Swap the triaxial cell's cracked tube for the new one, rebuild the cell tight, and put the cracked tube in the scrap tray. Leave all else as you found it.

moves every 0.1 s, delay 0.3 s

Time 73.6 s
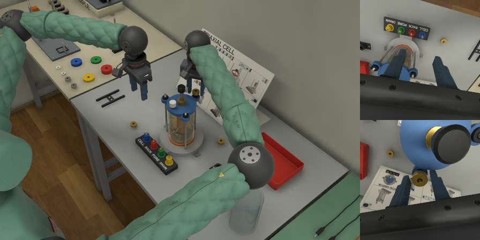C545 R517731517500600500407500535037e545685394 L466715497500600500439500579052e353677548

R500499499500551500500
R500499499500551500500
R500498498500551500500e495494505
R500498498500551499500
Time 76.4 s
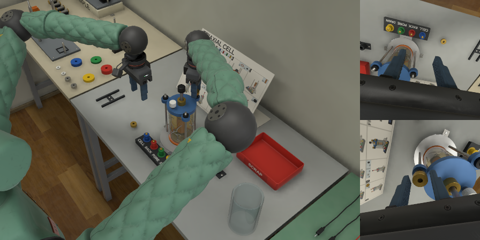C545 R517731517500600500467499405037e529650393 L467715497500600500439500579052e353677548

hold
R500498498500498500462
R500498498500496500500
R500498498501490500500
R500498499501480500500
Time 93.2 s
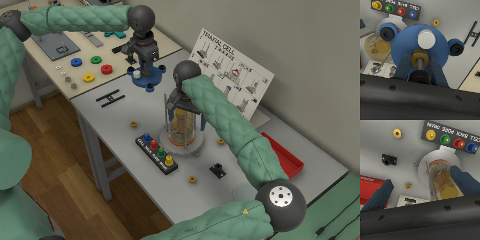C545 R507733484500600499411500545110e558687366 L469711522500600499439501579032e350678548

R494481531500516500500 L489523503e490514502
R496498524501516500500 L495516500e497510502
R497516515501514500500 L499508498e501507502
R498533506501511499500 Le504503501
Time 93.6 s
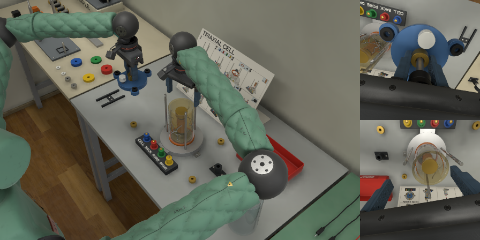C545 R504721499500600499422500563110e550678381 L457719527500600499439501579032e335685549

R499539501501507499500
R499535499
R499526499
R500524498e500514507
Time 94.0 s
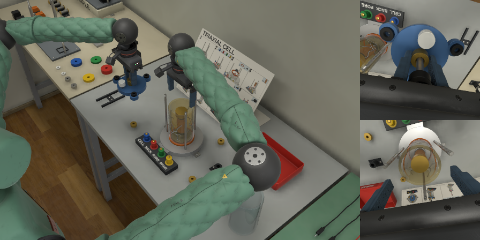C545 R503730507500600500438501578110e547680388 L456725527500600499439500579032e333688550

R500520498
R500516498
R500513498
hold
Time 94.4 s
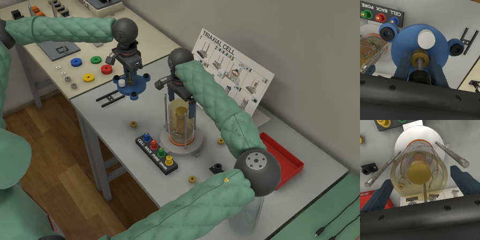C545 R503742507500600500439500579110e548686389 L456725527500600499439500579032e333688549

hold
hold
hold
hold
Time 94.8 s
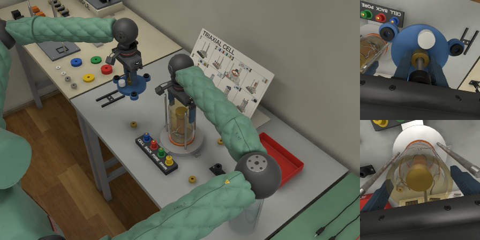C545 R503747507500600500439500579110e549689389 L456725527500600499439500579032e333688549

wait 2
R500498498 L500496497
hold
L500495498
hold
R500499498
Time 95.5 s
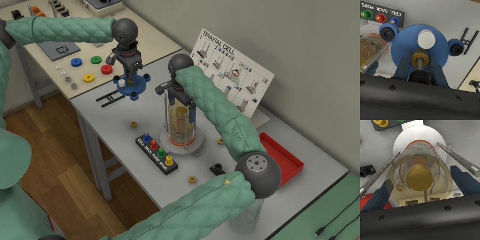C545 R503747507500600500439500579110e549689389 L456725527500600499439500579032e333688549

R500499498500500500460
R500499498500500500460
R500498498500500500460
R500498498500500500460
R500498498500500500490
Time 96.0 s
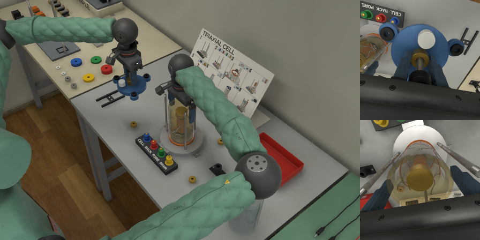C545 R503747507500600500439500579106e549689388 L456725527500600499439500579032e333687549

R500498498500500500490
R499498498500500500490
hold
R500497499
R500491499
R499483498
R499473498
R500464498
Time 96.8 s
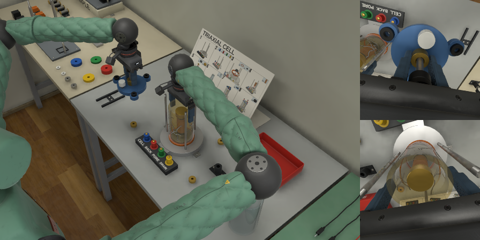C545 R503747507500600500439500579100e549689388 L456725527500600499439500579032e333687549

R500455499
R499448499
R500445499e490478505
R500444499e489477505
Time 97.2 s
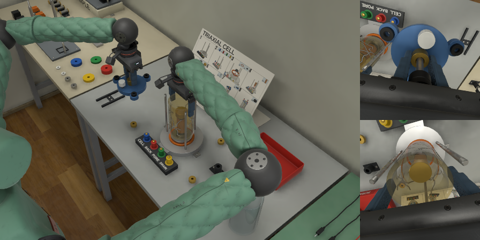C545 R503737507500600499439501579100e548684388 L456725527500600499439500579032e333687549

R499445498e488478507
R499445498e488480507
R501445498e487480507
R503448498e487481507
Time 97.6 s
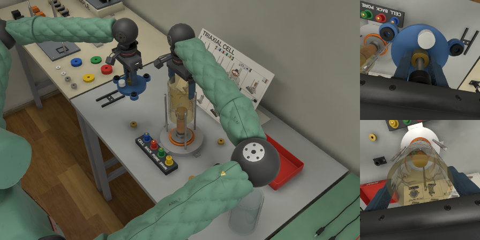C545 R503718507500600500439501579100e545673388 L456725527500600499439500579032e333688549

R508459496e492488504
R515473493e498496500
R526491489e505504494
R536504485e511511489
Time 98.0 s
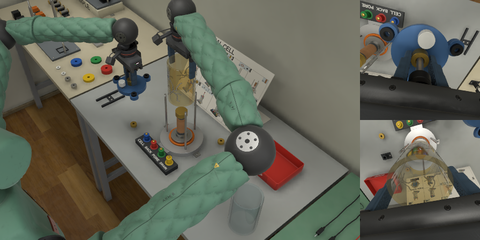C545 R504693507500600500439500579100e540663388 L456725527500600499439500579032e333688549

R542514483e516518486
R543520483e516520486
R544521483e515520486
R543521482e514520486
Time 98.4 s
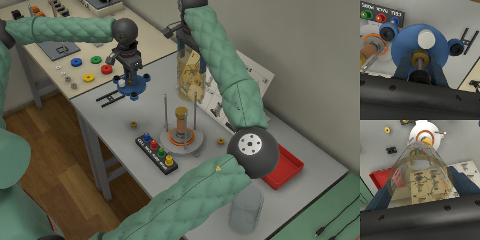C545 R514688503500600500439500579100e543662382 L456725527500600499439500579032e333687549

R543520483e513520487
R543520483e512520488
R544521482e512520488
R543521483e510519489
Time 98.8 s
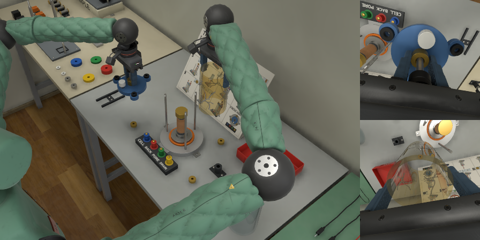C545 R533698496500600500439500579100e550669372 L456725527500600499439500579032e333688549

R544520483e509519490
R544521482e508518491
R543521483
R544521483
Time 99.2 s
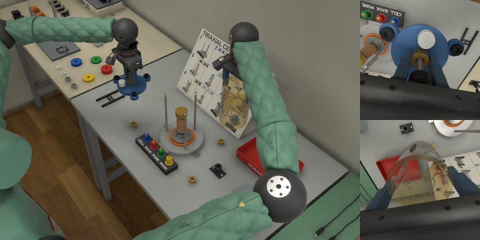C545 R550707490500600500439500579100e556676364 L456725527500600499439500579032e333687549

R542523483
R538526484
R530531487
R520535491
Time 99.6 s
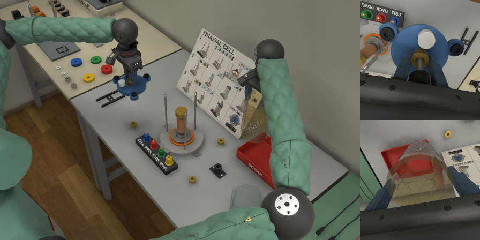C545 R571719482500600500439500579100e560682356 L456725527500600499439500579032e333688549

R510529495
R503518497
R500507498
hold
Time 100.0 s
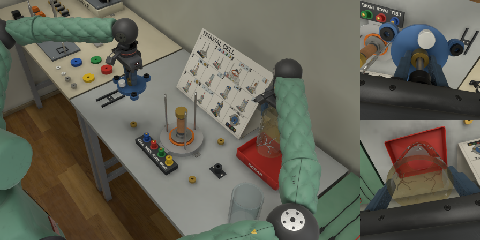C545 R585733476500600500439500579100e562691352 L456725527500600499439500579032e332688549

hold
hold
R499503499e499505510
R499510499e499506508
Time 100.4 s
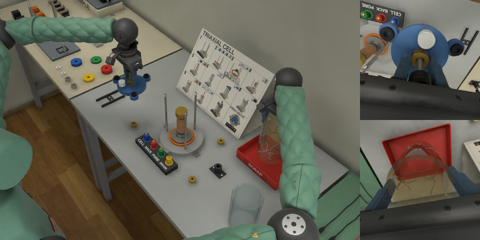C545 R586739476500600500439501579100e563693351 L456725527500600499439500579032e332688549

R500518498
R501521498
R500520499
R499514499
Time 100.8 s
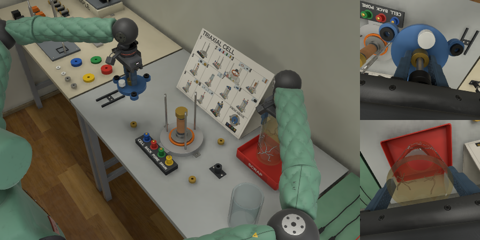C545 R586742476500600500439500579100e563694351 L456725527500600499439500579032e332688549

R499509498
R500507498
hold
hold
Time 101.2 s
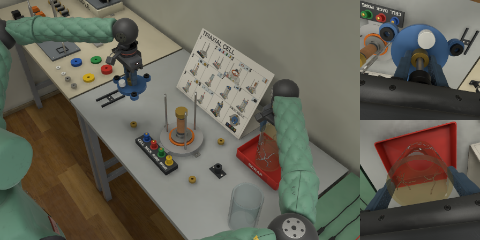C545 R586751476500600500439501579100e564698351 L456725527500600499439500579032e332688549

hold
R500499499500500500510
hold
hold
hold
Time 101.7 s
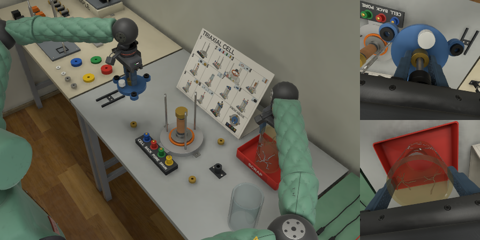C545 R586753476500600500439501579100e564699351 L456725527500600499439500579032e332688549

hold
hold
R499494498
R499486498
R500475498
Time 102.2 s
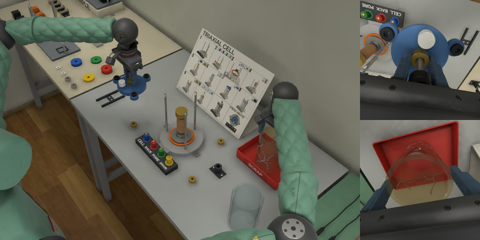C545 R586753476500600499439501579110e564699351 L456725527500600499439500579032e332688549

R500463498
R498458495
R494460489e497484500
R490470479
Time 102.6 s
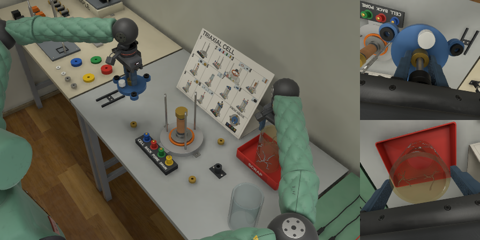C545 R586749476500600500439501579110e564697351 L456725527500600499439500579032e332688549

R485483468
R481497459
R479504455
R478508454
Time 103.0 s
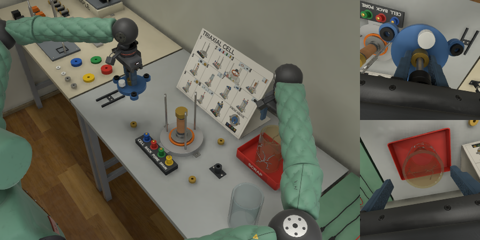C545 R584733473501600500439501579110e563689347 L456725527500600499439500579032e333688549

R477509453e502506460
R477509452
R477508452
R477509453
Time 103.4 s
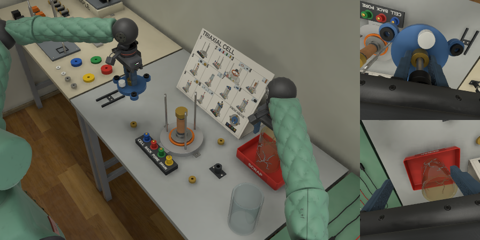C545 R576733457501600500439501579110e565691328 L456725527500600500439500579032e332688549

R477509452
R478509453e496510462
R480508457e495508465
R483506464e495507472
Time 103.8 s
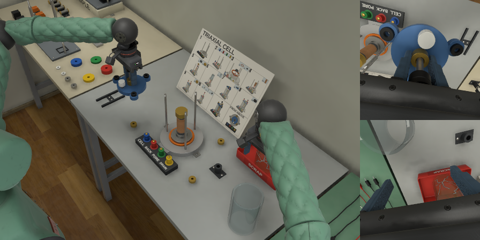C545 R566737437501600500439501579110e564694308 L456725527500600499439500579032e332688549

R487504475e496505483
R492502486
R497500494
R499499498
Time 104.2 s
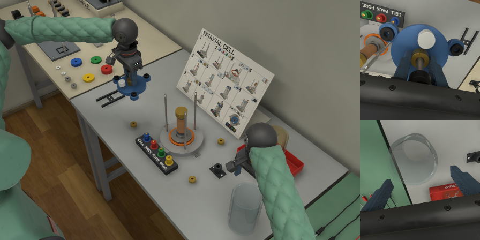C545 R556741417501600500439501579110e561697291 L456725527500600500439500579032e332688550

hold
hold
hold
hold
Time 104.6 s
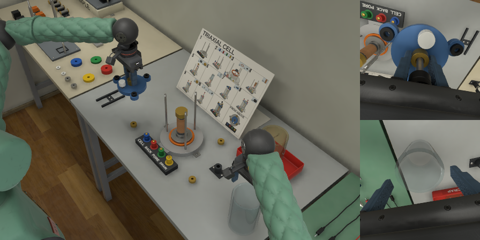C545 R554742413500600500439501579110e560697288 L456725527500600499439500579032e333688549

R499499500
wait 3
R500505498
R501513497
R501518498
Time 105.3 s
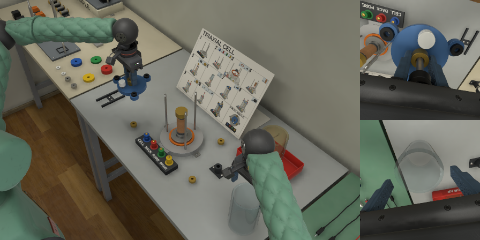C545 R554742414500600499439501579110e560697288 L456725527500600499439500579032e333688549

R500519499
R499518499
R499515499
R499508499
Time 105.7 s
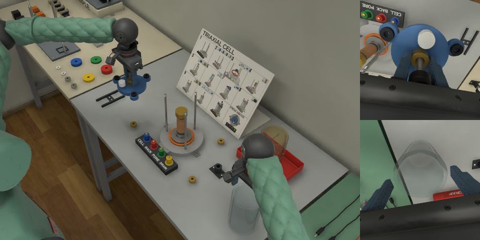C545 R554746413500600499439501579110e560700287 L456725527500600500439500579032e333688549

hold
hold
R499498499500500500460
R499498499500500500460
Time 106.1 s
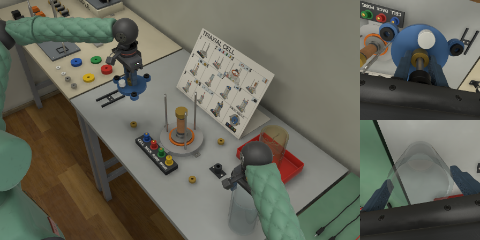C545 R554754413500600499439501579110e560703287 L456725527500600500439500579032e333688549

R500499499500500500460
R500499499500500500460
R499499499501500500490
R499499499501500500490
R500499500500500500490
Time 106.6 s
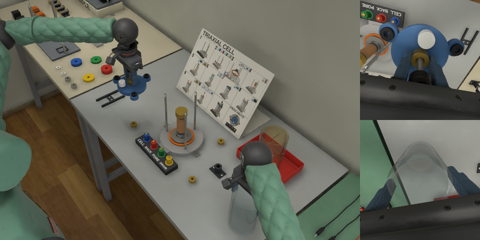C545 R554754413500600499439501579100e560702287 L456725527500600500439500579032e333688549

hold
R499499499
hold
R499498499
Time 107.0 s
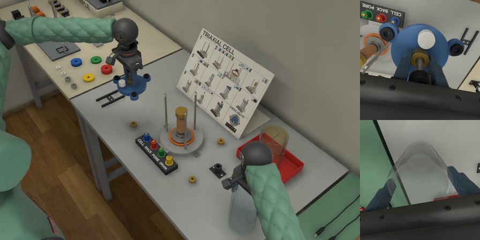C545 R554754413500600499439501579100e561702287 L456725527500600500439500579032e333688549

R499491499
R499481499e501493505
R499466499e500486506
R499454500e500483508
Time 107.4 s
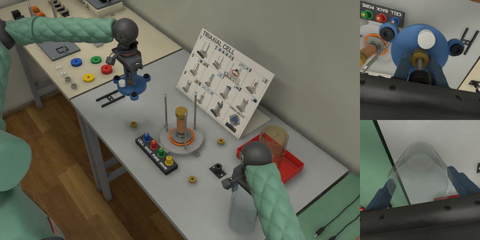C545 R554754413500600499439501579100e560703287 L456725527500600499439500579032e333688549

R497448503e501483512
R495447507e502482517
R492448514e503480524
R488453520e503478531
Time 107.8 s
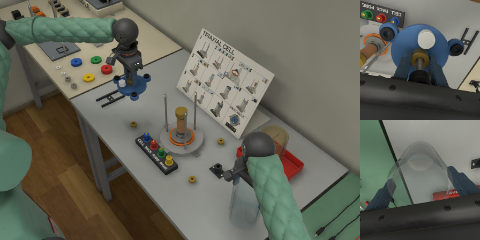C545 R554741413500600499439500579100e560697287 L456725527500600500439500579032e333688549

R483457528
R480464533
R477471538
R475476541e501482550
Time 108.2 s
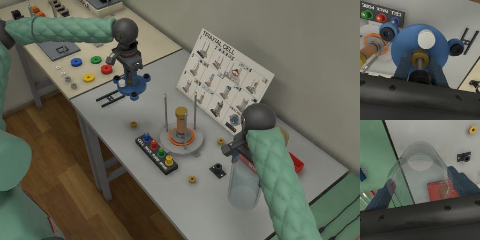C545 R551720419500600499439501579100e560688295 L456725527500600500439500579032e333688549

R475480541e499483551
R474481542e497483552
R475482542
R475481542
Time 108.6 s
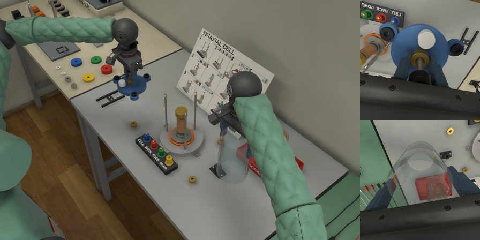C545 R542708435500600499439501579100e561679314 L456725527500600499439500579032e333688549

R475481541 L500496498
R475481541e489487551
R475481541e486486550
R475481541e484488550
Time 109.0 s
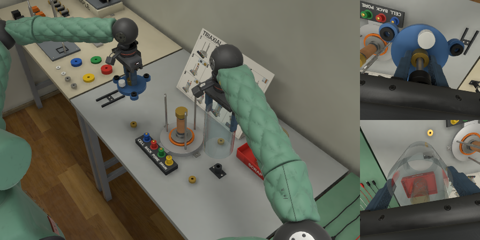C545 R532701455500600499439501579100e560672334 L456725527500600499439500579032e333688549

R475481541e483491551
R475481541e481491551
R475481541e478491550
R476482541e476492549
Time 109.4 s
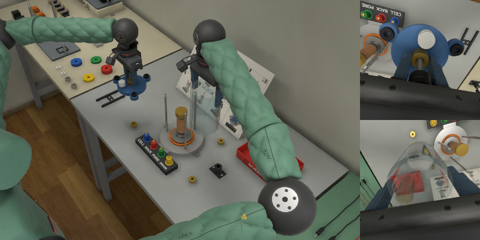C545 R521694474500600499439501579100e554665355 L456725527500600499439500579032e333688549

R477485539e476495547
R478491536e477498544
R483505527e484505534
R489516517
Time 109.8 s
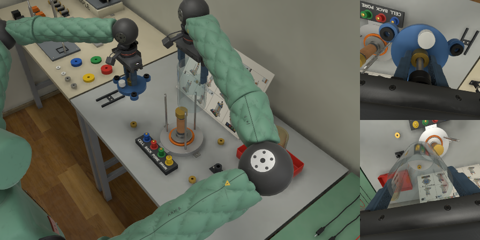C545 R511687493500600499439501579100e545659374 L456725527500600499439500579032e333688549

R495520508
R498516502
R499508498
hold
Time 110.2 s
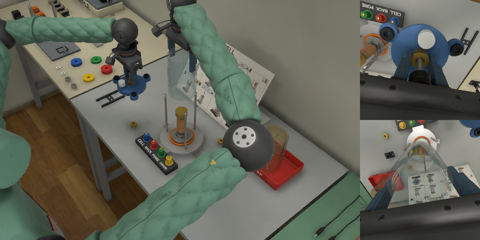C545 R504687505500600499439501579100e539659387 L456725527500600499439500579032e333687549

hold
hold
hold
hold
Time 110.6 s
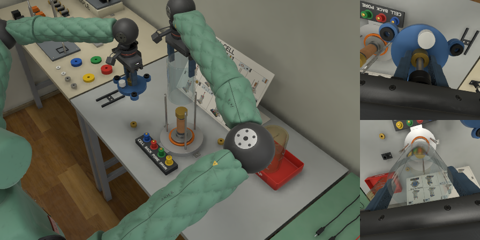C545 R503694507500600499439501579100e540662388 L456725527500600499439500579032e333687549

R501497497
R501497497
hold
hold
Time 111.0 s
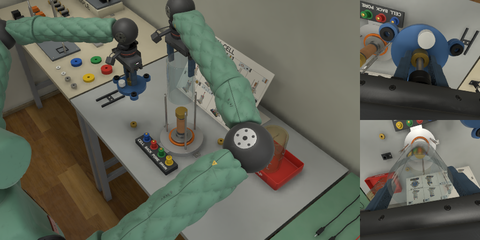C545 R503694507500600499439501579100e540662388 L456725527500600499439500579032e333687549

R500505498
R500514498
R500524498
R500530498
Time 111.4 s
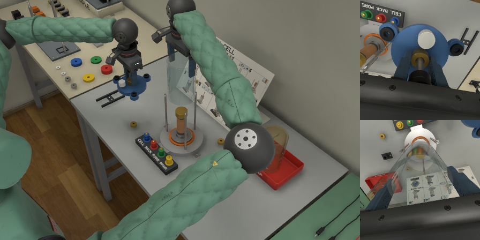C545 R503694507500600499439501579100e540662387 L456725527500600499439500579032e333687549

R500535498e506521505
R500535498e505520506
R499533498e504519506
R499534498
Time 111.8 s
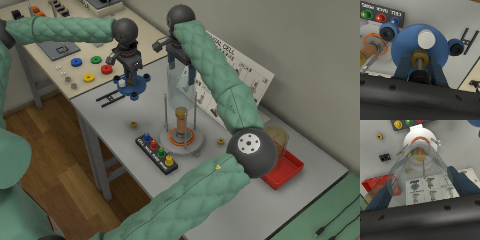C545 R503704507500600500439501579100e542667387 L456725527500600499439500579032e333687549

R500533498
R500534498
R500536498
R500534498
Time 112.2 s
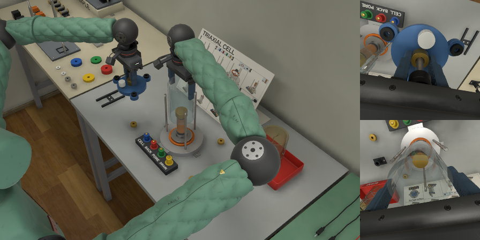C545 R503721507500600500439501579100e545674387 L456725527500600499439500579032e333687549

R499527498
R499519498e500514507
R499514498e499510506
R500509498
